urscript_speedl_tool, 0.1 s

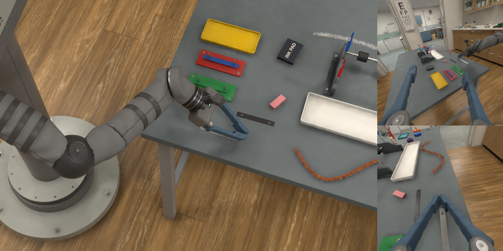R 155 1429 731, 75 61 -27, -34 0 -94, 0. L -57 1214 1200, 70 24 -67, -71 33 -62, 124. Camera 2265, 1 88 47, 100 -1 0

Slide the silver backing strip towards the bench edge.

speedl(in_tool([-0.037, 0.000, 0.047, 0.00, 0.00, 0.00]), a=5) # right
rq_move(254) # right
speedl(in_tool([0.000, 0.000, 0.000, 0.00, 0.00, 0.00]), a=5) # left
rq_move(0) # left
